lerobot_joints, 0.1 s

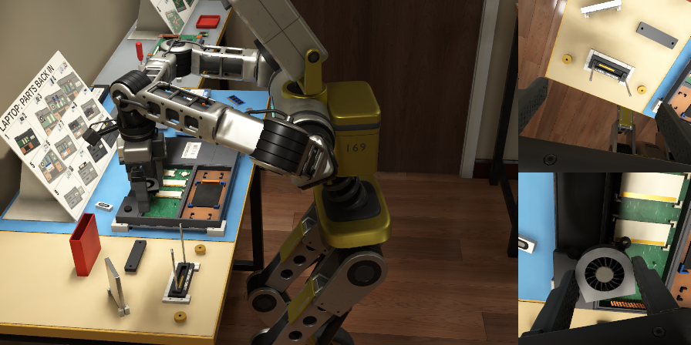R joints 96 14 -89 91 -85 93 -21, 422 3 85, 0 -1 -100, -99 -15 0, 54. L joints -20 129 41 100 129 -97 33, 380 302 270, 0 0 -100, 0 -100 0, 110. Torso joints 348. Base. Camera 206 1460 1054, -3 -83 -55, -100 6 -3
{"right_j1.pos": 95.5, "right_j2.pos": 13.5, "right_j3.pos": -89.0, "right_j4.pos": 91.4, "right_j5.pos": -84.8, "right_j6.pos": 92.6, "right_j7.pos": -20.5, "right_grip.pos": 50, "left_j1.pos": -20.3, "left_j2.pos": 129.4, "left_j3.pos": 41.2, "left_j4.pos": 99.5, "left_j5.pos": 128.8, "left_j6.pos": -96.6, "left_j7.pos": 33.0, "left_grip.pos": 100, "t1.pos": 348.0, "forward.pos": 0.0, "left.pos": 0.0, "turn_left.pos": 0.0}

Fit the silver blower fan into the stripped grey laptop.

{"right_j1.pos": 95.9, "right_j2.pos": 10.0, "right_j3.pos": -88.9, "right_j4.pos": 93.5, "right_j5.pos": -84.1, "right_j6.pos": 91.9, "right_j7.pos": -1.3, "right_grip.pos": 40, "left_j1.pos": -20.3, "left_j2.pos": 129.4, "left_j3.pos": 41.2, "left_j4.pos": 99.6, "left_j5.pos": 128.8, "left_j6.pos": -96.6, "left_j7.pos": 33.1, "left_grip.pos": 100, "t1.pos": 348.0, "forward.pos": -0.1, "left.pos": 0.0, "turn_left.pos": 0.0}
